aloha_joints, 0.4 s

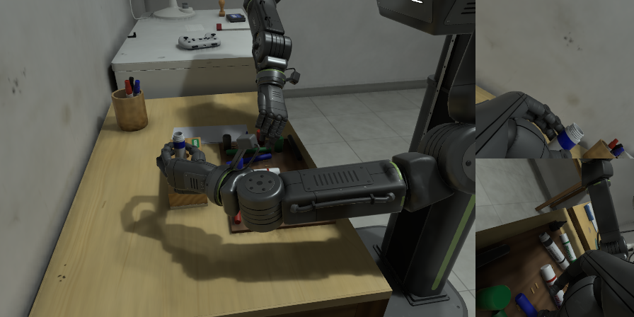R joints 66 33 -105 113 44 -34 -9, 391 23 810, 34 5 -94, -14 99 0, 11, tips 13 23 105, 13 56 105, 5 37 63, -8 34 55, -18 33 50. L joints 15 22 -15 73 119 -40 -9, 577 129 870, 11 -99 -6, -99 -11 -1, 16, tips 13 -25 105, 20 -53 105, 6 -54 105, -9 -36 47, -18 -35 42. Torso joints 736. Base. Camera 555 682 1195, -13 -83 -54, -99 16 -1
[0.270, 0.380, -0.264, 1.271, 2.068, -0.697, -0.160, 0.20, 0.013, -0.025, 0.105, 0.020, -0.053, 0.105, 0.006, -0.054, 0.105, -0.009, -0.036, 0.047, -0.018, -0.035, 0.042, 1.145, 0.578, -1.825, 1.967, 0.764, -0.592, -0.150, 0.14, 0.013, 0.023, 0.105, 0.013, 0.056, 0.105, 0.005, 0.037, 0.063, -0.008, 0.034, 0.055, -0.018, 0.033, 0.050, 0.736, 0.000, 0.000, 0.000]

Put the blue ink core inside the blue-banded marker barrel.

[0.265, 0.363, -0.250, 1.250, 2.087, -0.716, -0.177, 0.01, 0.014, -0.036, 0.102, 0.019, -0.047, 0.104, 0.005, -0.049, 0.104, -0.009, -0.036, 0.047, -0.018, -0.035, 0.042, 1.094, 0.564, -1.837, 1.905, 0.728, -0.550, -0.165, 0.14, 0.013, 0.022, 0.105, 0.013, 0.056, 0.106, 0.005, 0.036, 0.063, -0.008, 0.034, 0.055, -0.018, 0.033, 0.050, 0.736, 0.000, 0.000, 0.000]
